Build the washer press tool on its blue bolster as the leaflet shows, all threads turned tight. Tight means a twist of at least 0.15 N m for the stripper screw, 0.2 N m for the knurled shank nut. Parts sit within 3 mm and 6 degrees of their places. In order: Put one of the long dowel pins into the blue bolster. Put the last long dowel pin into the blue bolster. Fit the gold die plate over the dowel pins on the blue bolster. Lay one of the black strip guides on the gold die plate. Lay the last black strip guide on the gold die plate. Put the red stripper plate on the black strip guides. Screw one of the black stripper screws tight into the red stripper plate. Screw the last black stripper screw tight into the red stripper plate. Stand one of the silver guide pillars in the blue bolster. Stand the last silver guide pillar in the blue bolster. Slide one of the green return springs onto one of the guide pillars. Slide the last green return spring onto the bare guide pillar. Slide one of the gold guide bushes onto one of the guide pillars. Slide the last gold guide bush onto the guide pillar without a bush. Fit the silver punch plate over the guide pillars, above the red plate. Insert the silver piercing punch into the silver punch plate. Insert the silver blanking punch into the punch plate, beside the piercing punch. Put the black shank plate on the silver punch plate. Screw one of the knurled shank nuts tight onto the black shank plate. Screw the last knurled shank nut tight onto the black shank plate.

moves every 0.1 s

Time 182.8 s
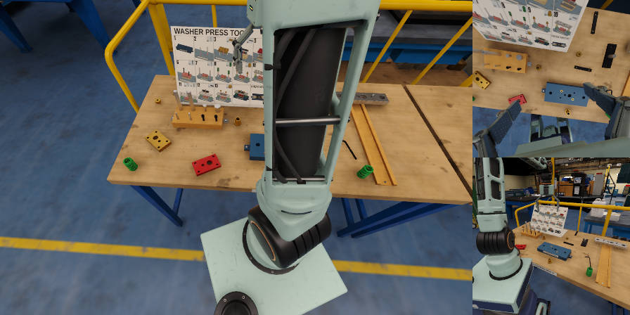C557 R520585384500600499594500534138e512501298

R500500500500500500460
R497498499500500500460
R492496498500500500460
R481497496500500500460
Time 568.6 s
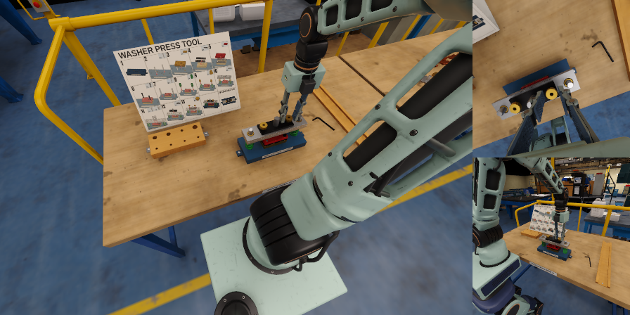C557 R545620368500600499595500530035e563509294

R500500500500447501500
R501500500500446501500
R501500500500447500500e527519500
R500501499501448500500
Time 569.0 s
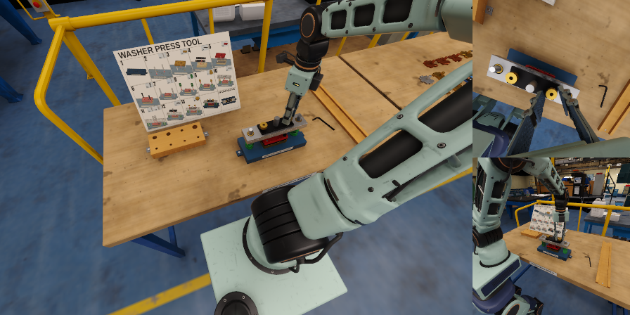C557 R546620369500600499544501590035e575517293

R500501500501447500500
R500500500500447500500e525523504
R499500500500447500500
R500501500500448500500
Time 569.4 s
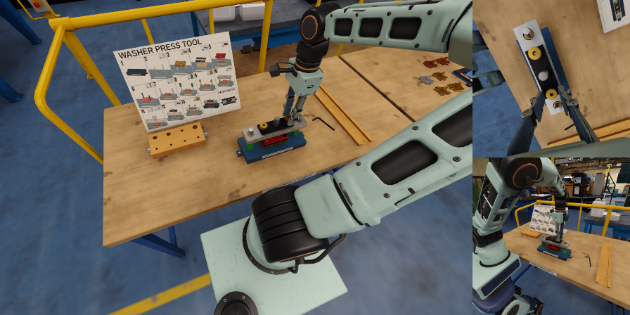C557 R545620369500600500466500594035e586527294

R500501500500447500500e520526505
R500501500500447500500
R500500500500447500500
R500500500501446500500e516526505
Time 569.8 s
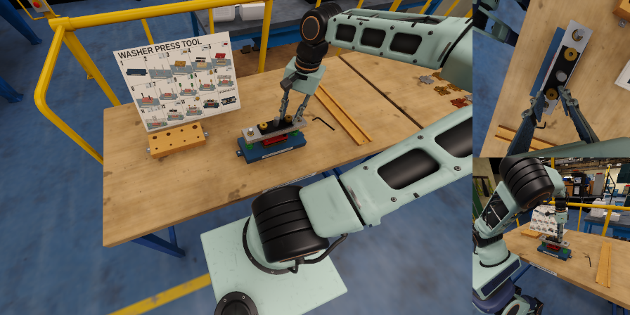C557 R545620369500600500409500541035e594537296

R500500500501446500500
R500501500500447500500
R499501500500449500482e510524507
R500500500500458500500
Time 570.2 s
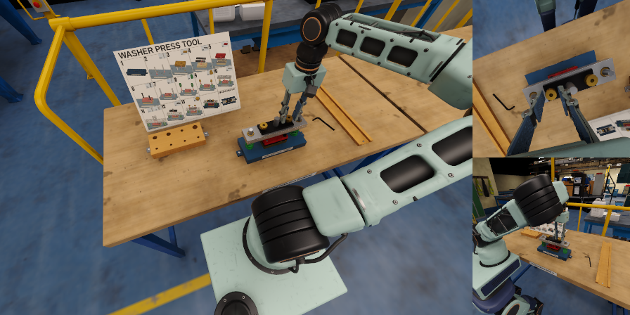C557 R545620369499600500407499464035e599548299

R501500499500470500500e511532509
R500500500500484500500e510533510
hold
hold
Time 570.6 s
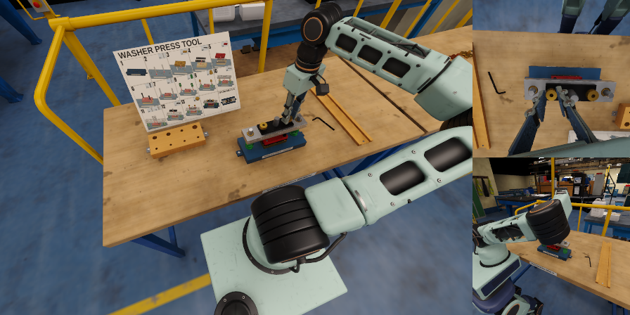C557 R546620369499600500421500439025e602558302

hold
hold
hold
hold
R499500500500514500500
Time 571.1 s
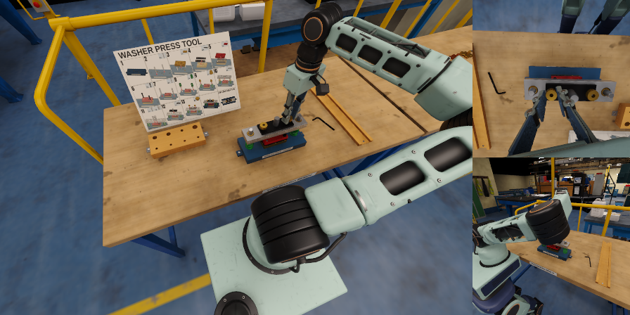C557 R546620369499600500419499441025e602558302

R499500500499530500500
R499500500499542501500e496485495
R499500500500549501500
R499500500500552500500
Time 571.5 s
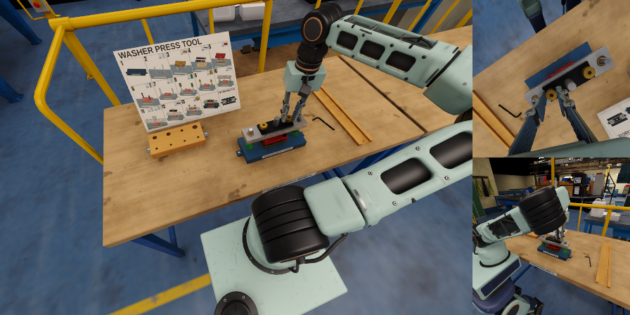C557 R545620369499600500400499502025e600551300

R500500500499553500500e492479494
R500500500499554500500
R500500500500553500500
R500500500500554500500e488476493
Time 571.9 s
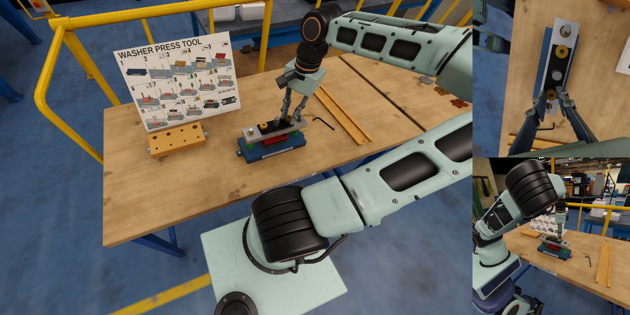C557 R545620369499600500433499574025e596541297

R501500500500554500500
R501500500499553500500
R501500499499553500500e483477495
R501500499499553500500
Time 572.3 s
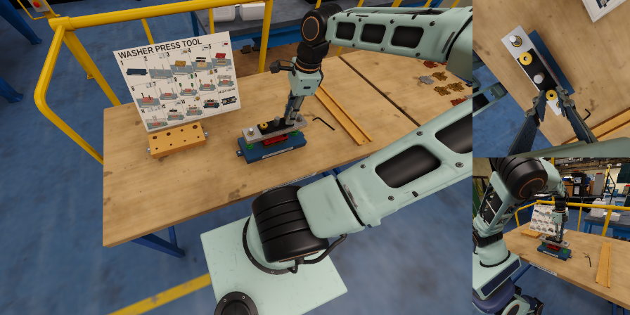C557 R545620369499600501506499600025e589531294

R501500499499553499500e479476497
R501500499499554499500
R501499498499554500500
R501499498499553500500e475478499
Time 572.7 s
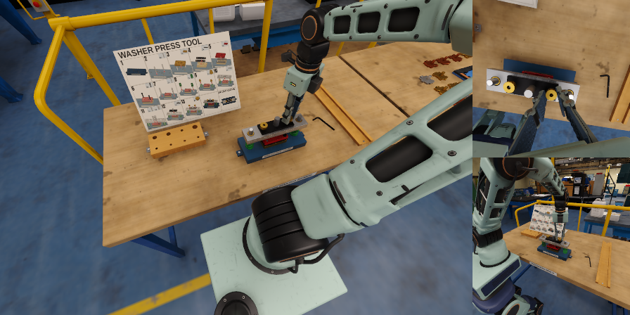C557 R546620369499600501576500565025e579520293

R500499499499553500500
R500499499499554500500
R499499499499553500500e473483501
R499499499499553500500
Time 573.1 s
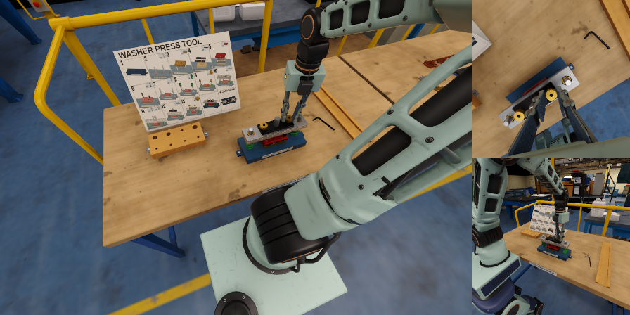C557 R546620369500600500599500489025e568512293

R499499499499553500500e475486502
R499499499499552500500
R499499499499553501500
R498499499500553500500e479492501
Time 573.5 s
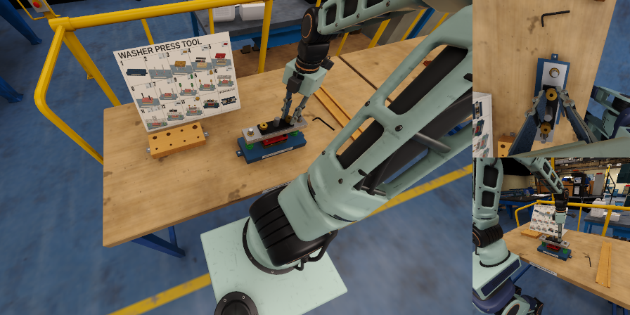C557 R546621368499600499561500421025e557506294

R498499499500553500500
R498499499500552501500
R498499499499553501500e484495502
R498499499499553500500
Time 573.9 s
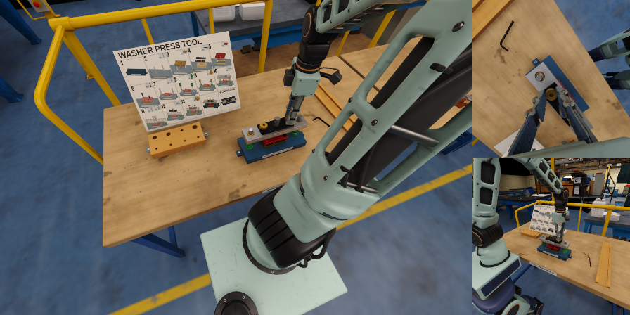C557 R546621368499600500485499401025e549504294

R498499499500553500500
R498499500500553500500e490497501
R498499500499554501500
R498499500500553501500
